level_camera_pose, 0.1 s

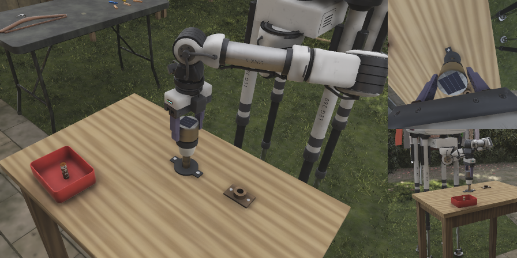R 2 506 658, 0 100 0, 74 0 67, 67. Base. Camera 637, 2 61 79, 100 -4 0
R501626414500600500574500567067 B500500500

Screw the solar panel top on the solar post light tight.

R500626414499600500534500594067
